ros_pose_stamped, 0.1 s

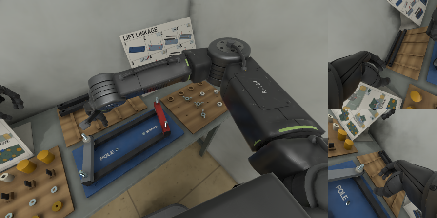R 467 80 140, 1 1 -100, 82 57 1, 34, tips 13 16 105, 20 63 106, 6 61 106, -8 34 50, -18 33 45. L 516 290 223, 0 -1 -100, -95 32 0, 27, tips 12 -19 105, 20 -59 105, 6 -59 106, -8 -34 55, -17 -32 50. Base. Head -20 50. Camera 126 -24 540, 60 -22 -77, -34 -94 0
right_pose: {position: {x: 0.4674, y: 0.0798, z: 0.1402}, orientation: {x: 0.462, y: 0.887, z: 0.004, w: 0.001}}
right_gripper: {position: 0.0338}
right_thumb: {thumb_x: 0.0132, thumb_y: 0.0158, thumb_z: 0.1050}
right_index: {index_x: 0.0205, index_y: 0.0628, index_z: 0.1055}
right_middle: {middle_x: 0.0058, middle_y: 0.0615, middle_z: 0.1059}
right_ring: {ring_x: -0.0083, ring_y: 0.0341, ring_z: 0.0503}
right_little: {little_x: -0.0183, little_y: 0.0332, little_z: 0.0454}
left_pose: {position: {x: 0.5157, y: 0.2898, z: 0.2234}, orientation: {x: 0.582, y: -0.813, z: 0.003, w: 0.001}}
left_gripper: {position: 0.0270}
left_thumb: {thumb_x: 0.0123, thumb_y: -0.0194, thumb_z: 0.1046}
left_index: {index_x: 0.0200, index_y: -0.0591, index_z: 0.1054}
left_middle: {middle_x: 0.0057, middle_y: -0.0588, middle_z: 0.1055}
left_ring: {ring_x: -0.0079, ring_y: -0.0341, ring_z: 0.0552}
left_little: {little_x: -0.0175, little_y: -0.0324, little_z: 0.0500}
base: {forward: 0.0000, left: 0.0000, turn_left: 0.000}
head: {pan: -0.352, tilt: 0.869}

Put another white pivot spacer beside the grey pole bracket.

right_pose: {position: {x: 0.4845, y: -0.0034, z: 0.1496}, orientation: {x: 0.462, y: 0.887, z: 0.001, w: 0.000}}
right_gripper: {position: 0.0337}
right_thumb: {thumb_x: 0.0123, thumb_y: 0.0164, thumb_z: 0.1051}
right_index: {index_x: 0.0196, index_y: 0.0622, index_z: 0.1050}
right_middle: {middle_x: 0.0058, middle_y: 0.0624, middle_z: 0.1049}
right_ring: {ring_x: -0.0083, ring_y: 0.0331, ring_z: 0.0533}
right_little: {little_x: -0.0182, little_y: 0.0332, little_z: 0.0474}
left_pose: {position: {x: 0.5159, y: 0.2894, z: 0.2234}, orientation: {x: 0.582, y: -0.813, z: 0.002, w: 0.000}}
left_gripper: {position: 0.0268}
left_thumb: {thumb_x: 0.0125, thumb_y: -0.0192, thumb_z: 0.1046}
left_middle: {middle_x: 0.0057, middle_y: -0.0581, middle_z: 0.1055}
left_ring: {ring_x: -0.0079, ring_y: -0.0343, ring_z: 0.0547}
left_little: {little_x: -0.0173, little_y: -0.0323, little_z: 0.0500}
base: {forward: 0.0000, left: -0.0001, turn_left: 0.000}
